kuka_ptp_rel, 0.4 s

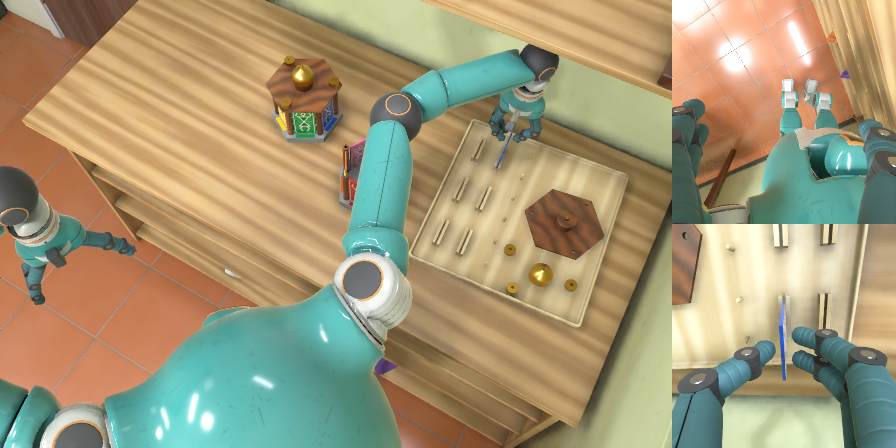R joints 99 53 111 67 88 89 46, 312 -728 111, 0 0 -100, 81 59 0, 14, tips 0 -16 145, 12 15 147, -12 14 146. L joints 130 72 -58 121 -47 106 -1, 300 146 377, 0 0 -100, 0 -100 0, 126, tips 0 75 145, 12 -74 147, -12 -74 147. Torso joints 437. Base. Camera -225 -51 1257, 41 -19 -89, -47 -88 -3

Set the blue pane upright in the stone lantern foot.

R: PTP_REL {A1 -0.22, A2 0.02, A3 0.25, A4 -0.14, A5 0.09, A6 -0.15, A7 0.07}
R: GRIP(12.8)
R: SET_index({index_x 0.0, index_y -2.5, index_z 0.0})
R: SET_middle({middle_x 0.0, middle_y -1.5, middle_z -0.1})
L: PTP_REL {A1 0.02, A2 -0.08, A3 -0.03, A4 -0.04, A5 -0.02, A6 -0.01, A7 0.04}
